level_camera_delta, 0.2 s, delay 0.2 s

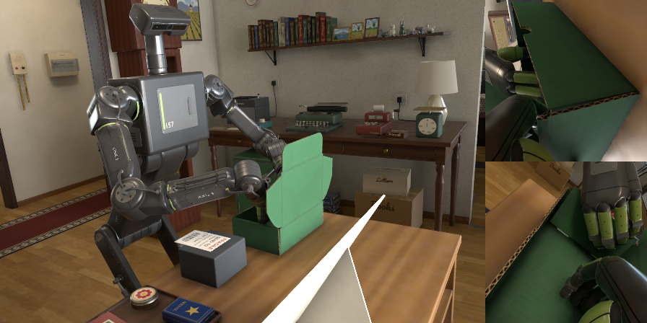R 49 472 1021, 0 100 0, 65 -1 76, 47, tips 15 16 125, 21 78 125, 4 78 126, -12 78 121, -28 80 110. L 158 442 1128, 67 62 -41, 55 -6 83, 16, tips 15 -33 123, 21 -66 125, 4 -62 124, -12 -60 122, -27 -62 109. Base. Camera 490, -2 25 97, 100 7 0

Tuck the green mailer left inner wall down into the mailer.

R497509501501500501499t502501500i500500501m500499500r500500500l501500499 L502531500501500500484t504481494i500514496m500505499r500501500l500501500 B500500500
